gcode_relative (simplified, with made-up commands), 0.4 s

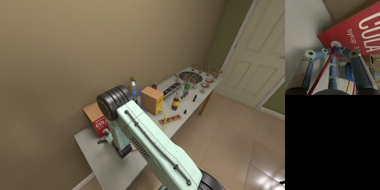R 556 80 54, 90 8 -44, 29 -85 44, 11, tips 0 -12 145, 12 6 145, -13 8 146. Base. Head -38 38. Camera 37 157 772, 62 -49 -62, -62 -79 0

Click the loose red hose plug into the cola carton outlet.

G91 G1 X7.3 Y0.5 Z0.9 A0.0 B0.0 C0.0 S11.4
